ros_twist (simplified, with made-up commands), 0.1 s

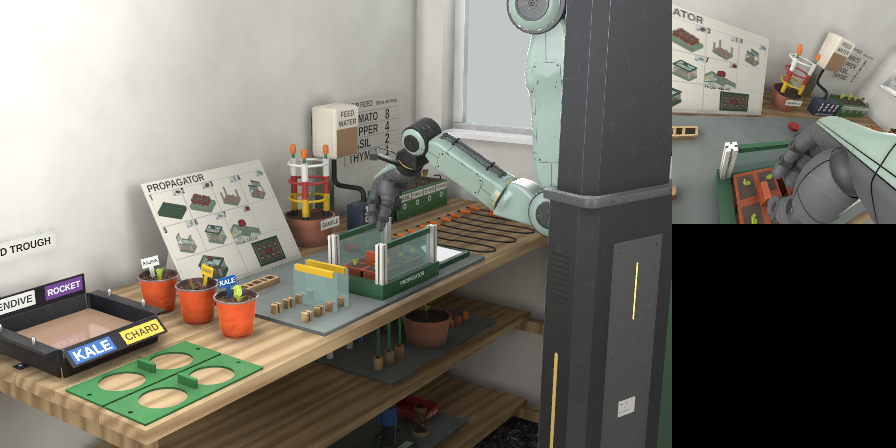R 470 120 183, 10 19 -98, 93 -37 2, 21, tips 19 36 148, 31 77 150, 8 76 150, -13 48 79. Camera -1167 1240 684, 83 -51 -25, -52 -85 -1

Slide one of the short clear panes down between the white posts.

twist: {linear: {x: -0.003, y: 0.118, z: -0.022}, angular: {x: 0.17, y: -0.07, z: -0.70}}
gripper: {position: 0.022}
thumb: {thumb_x: 0.000, thumb_y: 0.000, thumb_z: 0.000}
index: {index_x: 0.000, index_y: 0.000, index_z: 0.000}
middle: {middle_x: 0.000, middle_y: 0.000, middle_z: 0.000}
ring: {ring_x: 0.000, ring_y: 0.000, ring_z: 0.000}
